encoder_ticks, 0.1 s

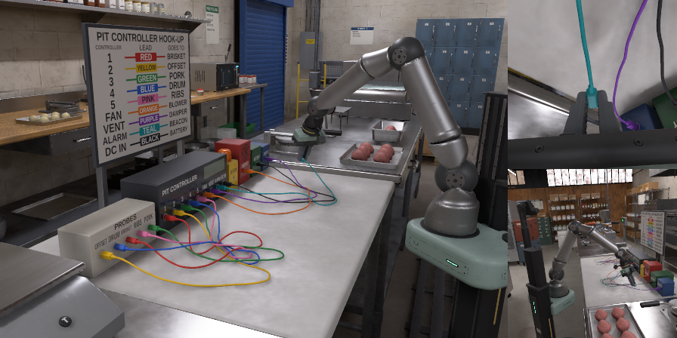R joints 48 21 -18 106 -8 31 32, 256 -524 77, 0 -43 -90, 100 0 0, 12. Torso joints 431. Camera 1083 930 478, -38 -89 -26, -92 39 1
2599,2292,1842,3256,1952,2398,2416,12,431

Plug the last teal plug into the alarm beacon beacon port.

2600,2277,1889,3245,1965,2409,2341,0,431
